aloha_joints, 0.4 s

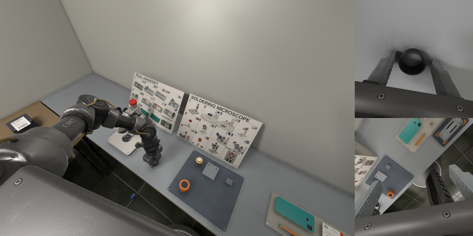R joints 159 51 -137 120 -83 38 -166, 391 -410 1371, 0 0 -100, -77 -64 0, 110. L joints 62 33 -113 84 -49 -19 36, 441 284 817, 0 0 -100, 97 -22 0, 58. Torso joints 933. Base. Head 20 48. Camera 124 27 1627, 63 23 -74, 35 -94 0
[1.088, 0.579, -1.977, 1.462, -0.858, -0.331, 0.623, 0.53, 2.769, 0.897, -2.399, 2.101, -1.446, 0.662, -2.895, 1.00, 0.933, 0.000, 0.000, 0.000, 0.352, 0.839]

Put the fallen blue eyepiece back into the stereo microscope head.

[1.134, 0.618, -1.972, 1.568, -0.893, -0.371, 0.640, 0.53, 2.769, 0.898, -2.399, 2.103, -1.446, 0.661, -2.893, 1.00, 0.934, 0.000, 0.000, 0.000, 0.352, 0.839]
